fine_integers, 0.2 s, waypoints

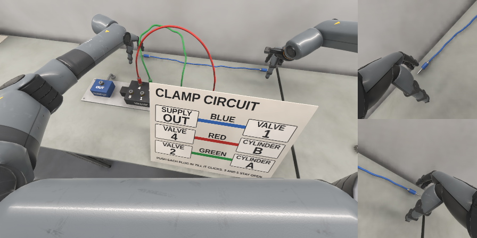R 659 -429 62, 1 -4 -100, 94 -34 3, 88, tips 17 -5 124, 28 98 125, 6 99 124, -13 40 67. L 765 225 51, 4 3 -100, -93 38 -3, 87, tips 16 5 124, 28 -99 125, 6 -99 125, -13 -41 67. Base. Head 0 62. Camera 113 1 560, 47 0 -88, 0 -100 0
65886,-42861,6163,25350,17823,-200,8755,1656,-534,12383,2830,9848,12505,560,9893,12442,-1309,4020,6702,76523,22460,5126,-17246,25630,62,8745,1630,518,12392,2832,-9864,12490,560,-9891,12488,-1313,-4051,6655,0,0,0,3,10806

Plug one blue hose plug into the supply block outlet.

66886,-42861,4163,25352,17856,-112,8743,1671,-532,12386,2824,9825,12504,560,9890,12517,-1328,4084,6701,77524,19461,3126,-17269,25573,32,8744,1644,515,12394,2825,-9831,12490,560,-9913,12487,-1333,-4049,6633,10,3,4,3,10798
